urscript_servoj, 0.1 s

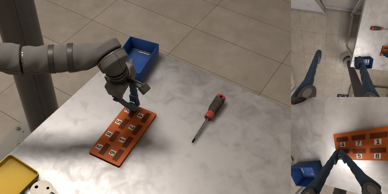R joints 70 8 -80 66 105 -89 59, 599 62 835, 0 28 -96, 36 -90 -26, 2. L joints 126 -5 122 79 21 89 109, 540 501 1102, 0 0 -100, 21 -98 0, 124. Camera 1371 -518 1886, -53 44 -73, 65 76 -2
servoj([1.2230, 0.1462, -1.3901, 1.1434, 1.8258, -1.5601, 1.0362]) # right
rq_move(252) # right
servoj([2.2049, -0.0806, 2.1336, 1.3783, 0.3706, 1.5448, 1.9001]) # left
rq_move(0) # left

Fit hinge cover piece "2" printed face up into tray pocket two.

servoj([1.2484, 0.0618, -1.3868, 0.9674, 1.9464, -1.6673, 1.0037]) # right
rq_move(255) # right
servoj([2.2058, -0.0815, 2.1335, 1.3800, 0.3708, 1.5444, 1.8999]) # left
